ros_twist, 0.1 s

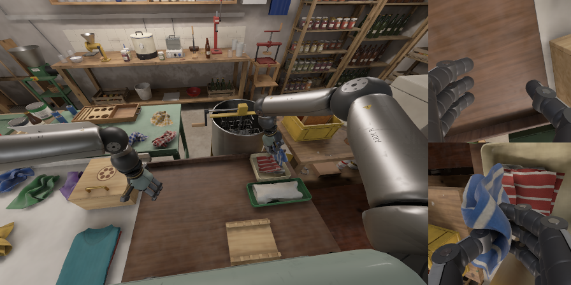R 611 -399 179, 0 -44 -90, -1 90 -44, 2, tips 0 -7 143, 23 7 145, 0 12 147, -23 6 145. L 441 249 176, -1 2 -100, 38 93 2, 60, tips 0 40 145, 23 -37 147, 0 -37 147, -23 -38 147. Base. Camera 136 -9 776, 68 -8 -73, -11 -99 0

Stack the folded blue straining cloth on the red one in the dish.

right_twist: {linear: {x: 0.017, y: -0.115, z: -0.038}, angular: {x: -0.30, y: 0.01, z: -0.01}}
right_gripper: {position: 0.000}
right_thumb: {thumb_x: 0.000, thumb_y: 0.000, thumb_z: 0.000}
right_index: {index_x: 0.000, index_y: 0.000, index_z: 0.000}
right_middle: {middle_x: 0.000, middle_y: 0.000, middle_z: 0.000}
right_ring: {ring_x: 0.000, ring_y: 0.000, ring_z: 0.000}
left_twist: {linear: {x: 0.000, y: 0.000, z: 0.000}, angular: {x: 0.00, y: 0.00, z: 0.00}}
left_gripper: {position: 0.060}
left_thumb: {thumb_x: 0.000, thumb_y: 0.000, thumb_z: 0.000}
left_index: {index_x: 0.000, index_y: 0.000, index_z: 0.000}
left_middle: {middle_x: 0.000, middle_y: 0.000, middle_z: 0.000}
left_ring: {ring_x: 0.000, ring_y: 0.000, ring_z: 0.000}
cmd_vel: {linear: {x: 0.000, y: 0.000}, angular: {z: 0.00}}
